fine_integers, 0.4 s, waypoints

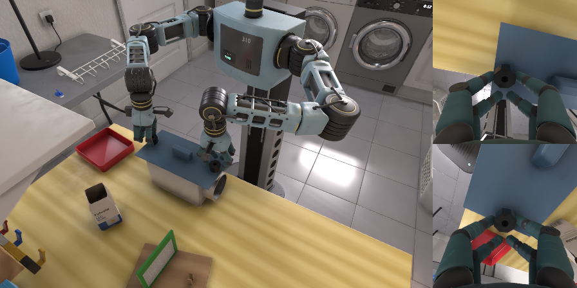R 542 -24 153, 6 -6 -100, 72 70 0, 28, tips 19 -22 131, 19 22 131, -19 9 128, -19 -11 128. L 451 214 154, -8 -4 -100, 44 -90 0, 28, tips 18 22 131, 19 -22 131, -19 -11 128, -19 10 128. Base. Camera 840 606 756, -51 -51 -69, -71 71 -1
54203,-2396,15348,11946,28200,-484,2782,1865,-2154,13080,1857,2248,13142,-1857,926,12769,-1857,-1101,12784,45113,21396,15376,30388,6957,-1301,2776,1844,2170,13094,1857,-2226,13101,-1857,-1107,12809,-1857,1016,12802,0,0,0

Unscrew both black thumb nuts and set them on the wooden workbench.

54261,-2313,15376,11376,28424,-465,1334,1865,-1451,12874,1857,946,12740,-1857,977,12741,-1857,-1149,12750,45112,21396,15383,30203,7625,-1308,1273,1883,1157,12785,1757,-560,12543,-1857,-692,12601,-1857,649,12592,-2,3,1
